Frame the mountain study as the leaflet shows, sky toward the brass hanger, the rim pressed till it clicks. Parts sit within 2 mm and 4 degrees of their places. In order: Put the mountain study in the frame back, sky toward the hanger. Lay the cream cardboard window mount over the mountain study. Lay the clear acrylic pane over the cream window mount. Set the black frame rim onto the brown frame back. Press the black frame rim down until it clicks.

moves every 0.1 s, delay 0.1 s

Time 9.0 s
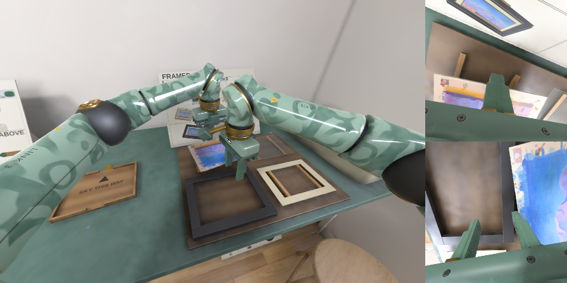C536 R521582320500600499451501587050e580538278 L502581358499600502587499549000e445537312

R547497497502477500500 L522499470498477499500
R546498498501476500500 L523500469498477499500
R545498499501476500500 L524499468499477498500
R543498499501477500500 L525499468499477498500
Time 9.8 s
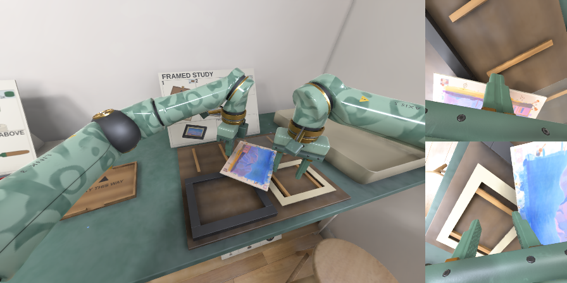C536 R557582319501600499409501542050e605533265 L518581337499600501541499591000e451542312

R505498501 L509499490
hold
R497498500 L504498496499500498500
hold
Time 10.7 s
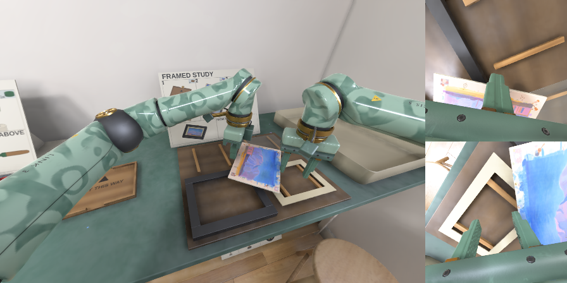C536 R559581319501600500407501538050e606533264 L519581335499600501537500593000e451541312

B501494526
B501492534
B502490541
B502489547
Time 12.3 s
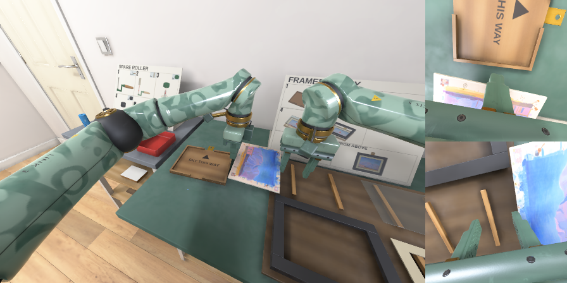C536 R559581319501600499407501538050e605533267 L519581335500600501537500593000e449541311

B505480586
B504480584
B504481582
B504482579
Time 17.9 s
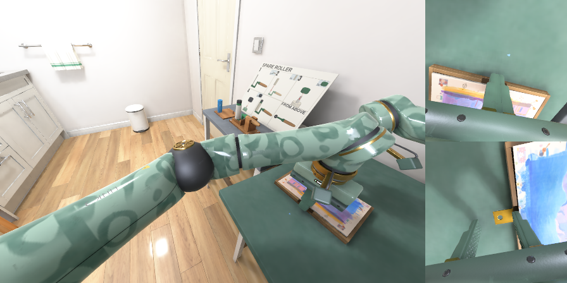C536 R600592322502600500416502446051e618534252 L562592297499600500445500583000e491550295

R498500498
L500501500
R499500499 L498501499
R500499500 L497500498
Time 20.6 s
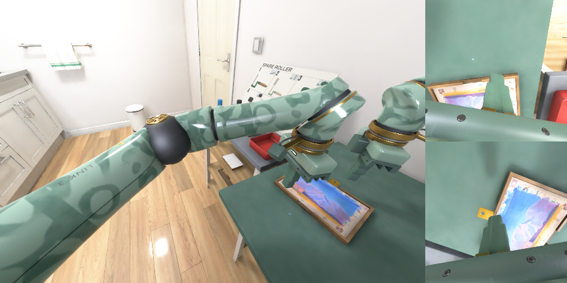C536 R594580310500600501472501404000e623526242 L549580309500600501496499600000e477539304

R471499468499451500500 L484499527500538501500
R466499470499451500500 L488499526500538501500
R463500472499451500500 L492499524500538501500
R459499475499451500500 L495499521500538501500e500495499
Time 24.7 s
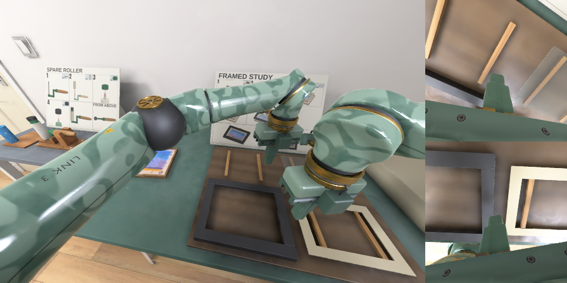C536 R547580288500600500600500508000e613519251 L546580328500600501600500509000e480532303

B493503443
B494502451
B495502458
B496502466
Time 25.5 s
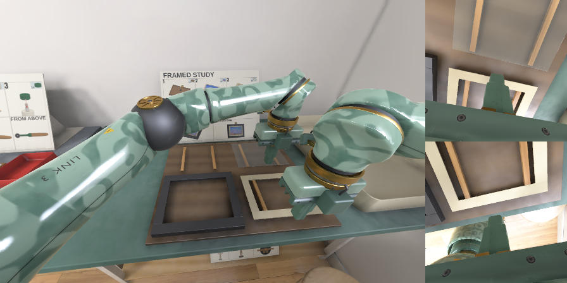C536 R547580288500600500600500508000e611519254 L546580328500600501600500509000e478532303

hold
hold
R501504500 L500504499
R501510501 L499509499
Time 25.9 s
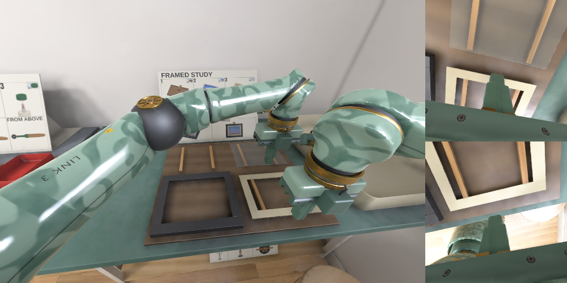C536 R547580288500600500600500508000e612519254 L546580328500600501600500509000e478532303

R502517502 L499515500
R502519503 L499518499
R501518502 L499518499
R500515501 L499514499
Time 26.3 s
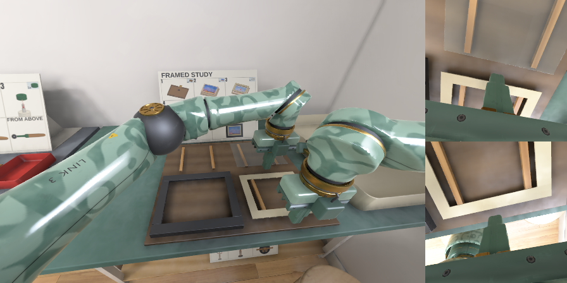C536 R548588289500600500600500508000e612524255 L545587328500600501600500509000e477536304

R500509500 L500509498
R500504501 L500504497
R499501503 L500501495
R499500505 L500499494
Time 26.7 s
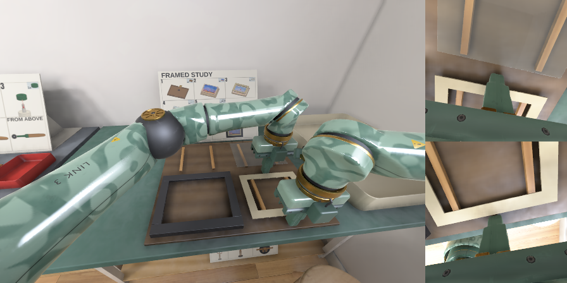C536 R548591290500600500600500508000e612525256 L545590327500600501600500509000e476538304

R499498504 L500498495
R500495504 L501495495
R500486504 L501487495
R500478504 L501479494
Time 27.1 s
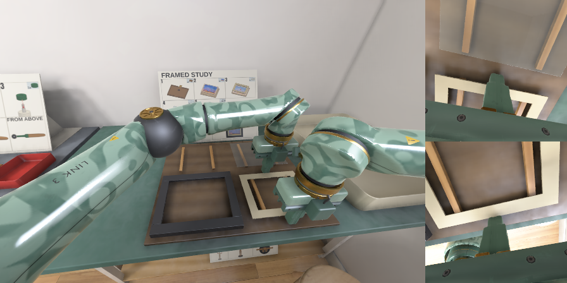C536 R548589290500600498600500508000e611524256 L545588327500600502600500510000e476537304

R499476504 L501477494
R499481504 L501482494
R499489504 L501490494
L501496494
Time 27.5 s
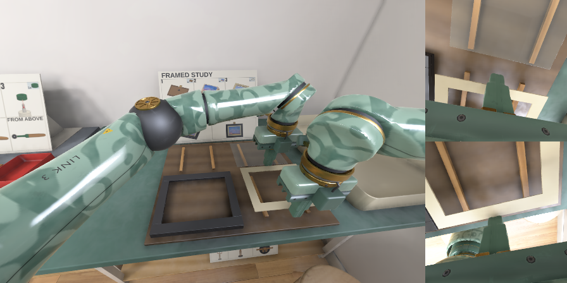C536 R548582290500600498600500508000e611520255 L545581327500600503600500510000e476532303

hold
hold
hold
B501504507
B503511520
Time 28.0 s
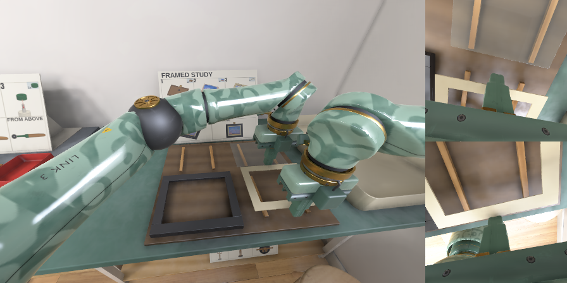C536 R547582290500600498600500508000e610520256 L545581327499600503600500510000e475532304

B505518535
B506525548
R499498504 B507531559
B507536567
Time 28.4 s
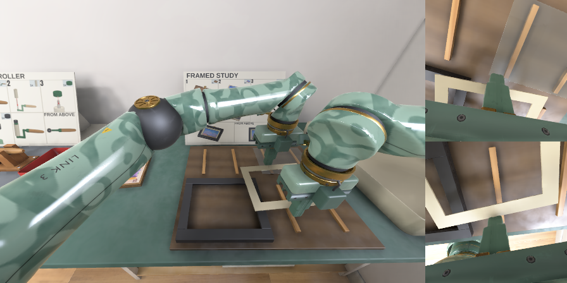C536 R547582290500600498600500508000e611520255 L545581327499600503600500510000e476532303

B508539573
B509541576
B509540576
B508538572
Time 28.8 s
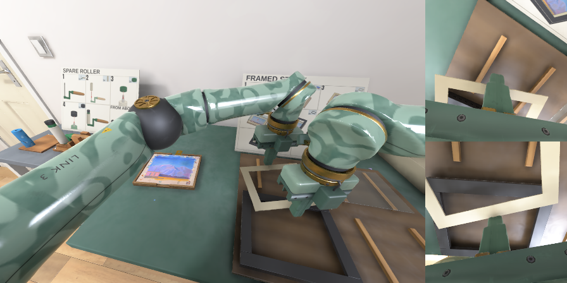C536 R548582290500600498600500508000e611520255 L545581327500600502600500510000e476532303

B507535565
B506529555
B505523543
B504515529
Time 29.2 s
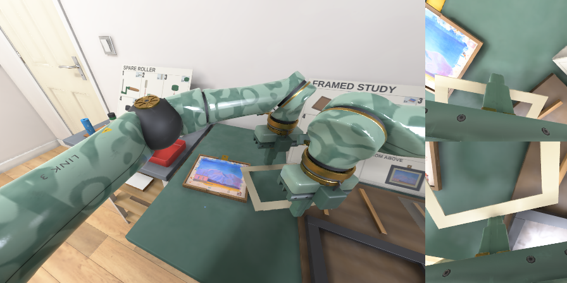C536 R548582290500600498600500508000e611520255 L545581327500600502600500510000e476532303

B502508514
hold
hold
hold
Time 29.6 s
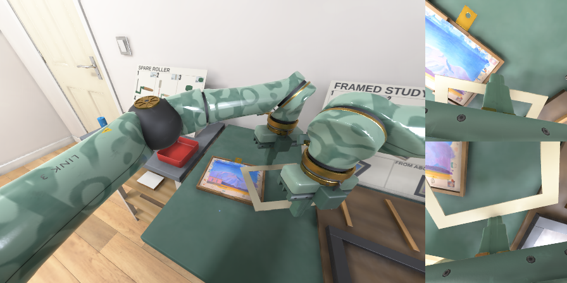C536 R548582290500600498600500508000e611520255 L545581327500600502600500510000e476532304

hold
R493498506502502500500 L497499497498503500500
R485498510502505500500 L493499500498505500500
R473497516502509500500 L485500506498509500500
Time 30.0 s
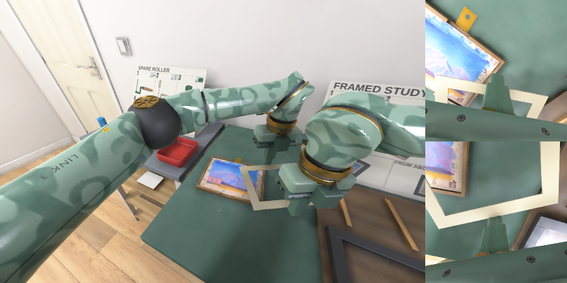C536 R545582292500600498600500505000e609520257 L544581328500600502600500507000e475532304

R463497521502512500500 L480500509498513500500
R456497524503515500500 L476500511498516500500
R454497526503516500500 L475500511498516501500
R456500526503515501500 L475502509497515501500
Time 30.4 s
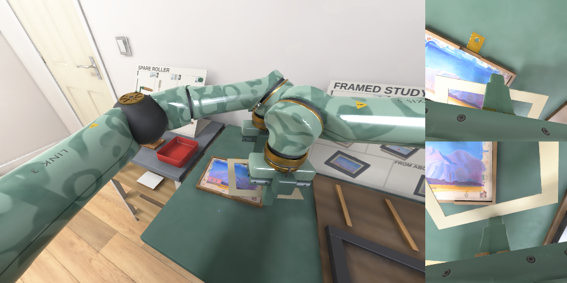C536 R528581299501600497599499485000e594520268 L534581335500600503599500487000e466531307

R461504525503514501500 L477505507497514501500
R469509522503511500500 L482510504497512501500
R476512519503509500500 L486513501497509501500
R485512515504506500500 L490511498497506501500
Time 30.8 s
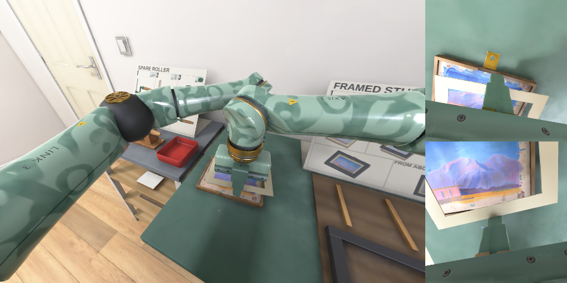C536 R514585305500600497595499470000e580523275 L527585341500600503596500471000e460533310

R492508513504504500500 L493508496498504501500
hold
R501500508
R502499507503501500500
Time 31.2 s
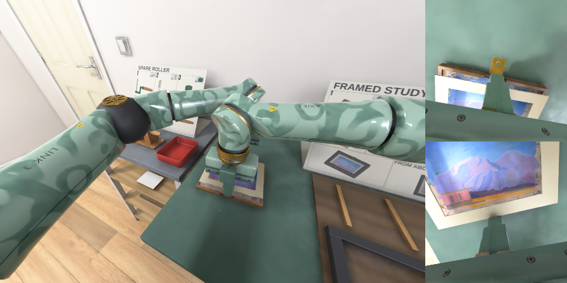C536 R511588306500600497594499467000e577525276 L525587342500600504595501467000e458534310

hold
L499501492
R502500506 L500503492496501500500
R501503505504501499500 L500505493
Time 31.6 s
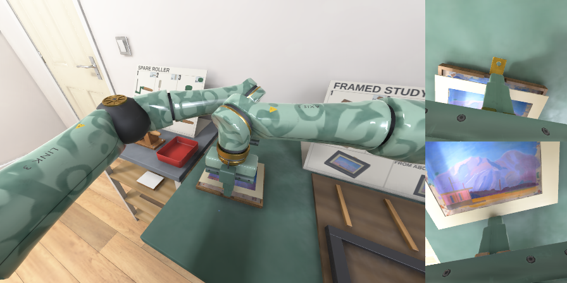C536 R511588306499600497594500467000e577525277 L525587342501600503594501467000e458534310

R500506504504502499500 L500508494497501501500
R499508503503502500500 L500509495498502501500
R500507503 L501508496
R500505503 L500505496
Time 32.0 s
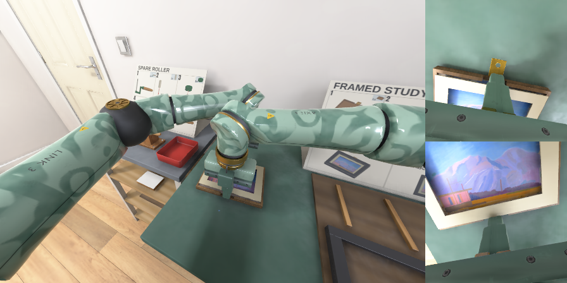C536 R511591307499600498594500465000e577527277 L525590341500600502594501465000e459536310

R501502502 L500503496
R501501502 L499502496
L500502496
hold
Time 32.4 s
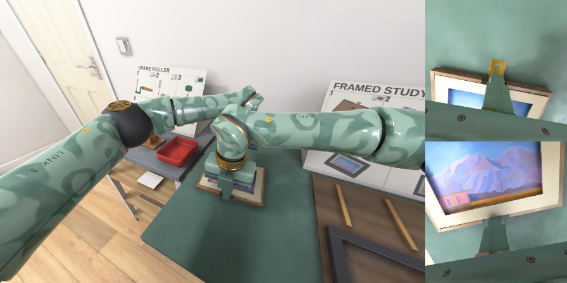C536 R511592307499600499594500465000e577528277 L526591342500600502594500465000e459537311

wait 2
L499501496
R500500502
R500501501 L498502496
R500501501 L498502496498499500500
R500501501 L498502496
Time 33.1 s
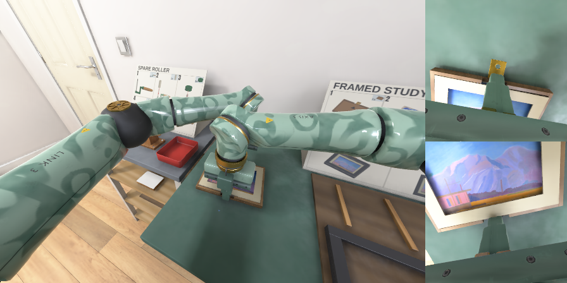C536 R510592306499600499594500465000e577528277 L525591341501600502594500466000e458537311

R500501501 L499502497
R500500500 L499502498499500501500
R500499499 L500502500
R499495498 L501498501
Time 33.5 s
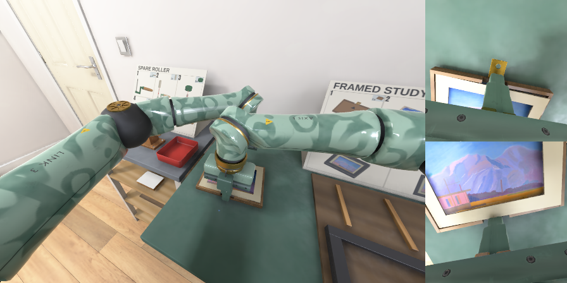C536 R510593306500600500594500465000e577528277 L525591341500600501594500466000e459537311

R498490497 L501492502
R499480497 L501480502
R500471498500499500500 L500471500
R500472499 L500472499
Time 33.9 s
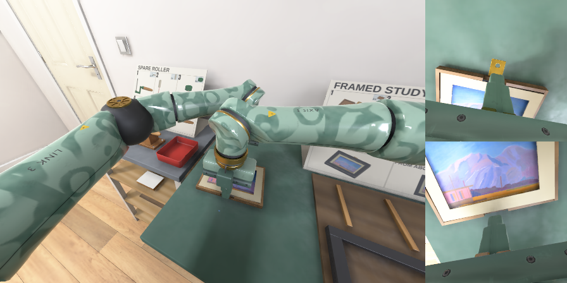C536 R510585305500600500594500465000e577523276 L526584342500600501594500466000e460533310

R500480499 L500480499
R500490499 L500489500
R500496500
L500499499
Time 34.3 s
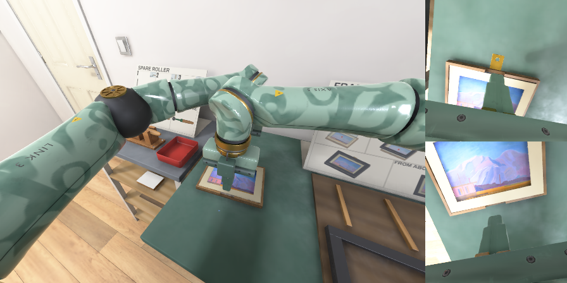C536 R510580305500600500594500465000e577520275 L526579342500600500594500466000e461529309

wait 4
R499500499
hold
hold
hold
R500505499 L500505500
R501512499 L500511500
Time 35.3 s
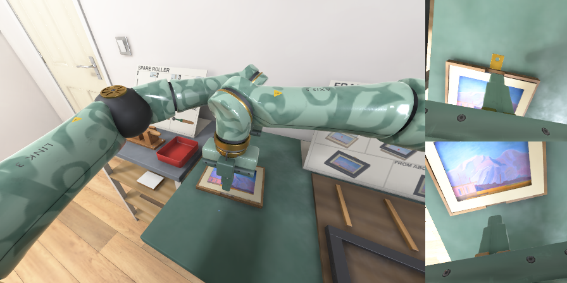C536 R510580305500600500594500465000e577521275 L526579342500600500594500466000e461530309

R501518499 L500518500
R501521499 L500521500500499500500
R500519499 L499519500
R500515499 L499514500
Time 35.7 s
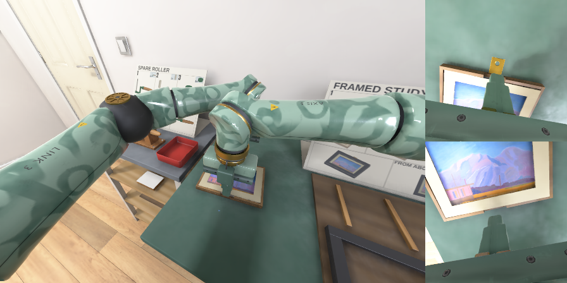C536 R510588305500600500594500465000e577525277 L526587342500600500594500467000e460534310

R500510499 L500509499
R500506500 L500506498
R501503502 L499504497
R501501504 L498501495
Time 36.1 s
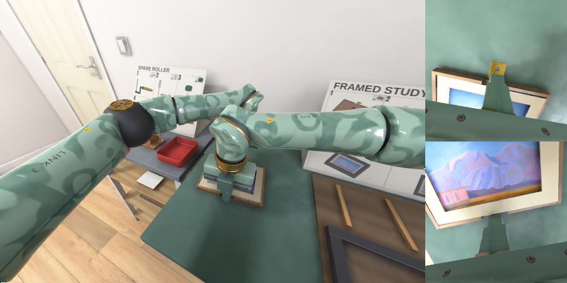C536 R510592305500600500594500465000e577527277 L526591342500600500594500467000e460536310

R501500504 L498499495
R501499502 L498499496
R501499503
R500499503 L499500497
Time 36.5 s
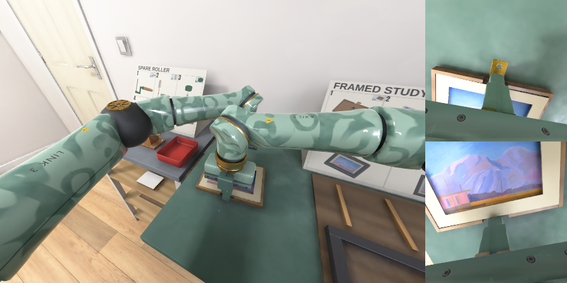C536 R511592306499600499594500466000e577528277 L525591341500600501594500467000e458536310

R500499502
R500499501 L499499498
R499496499 L500497500
R499492497 L501492502
